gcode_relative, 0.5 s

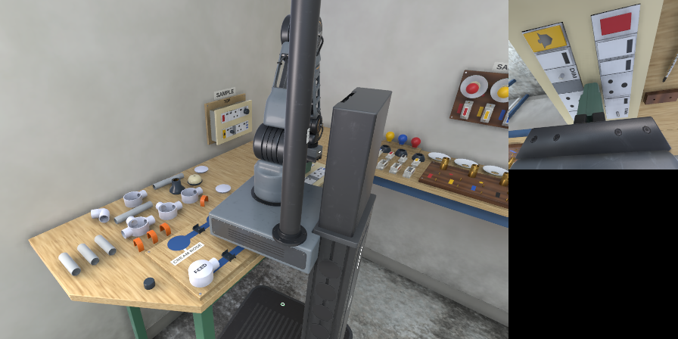R 58 -274 86, 0 0 -100, 98 -18 0, 0. Base. Camera -278 732 626, 44 -77 -46, -87 -50 0

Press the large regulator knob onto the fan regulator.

G91 G1 X0.0 Y-0.1 Z14.1
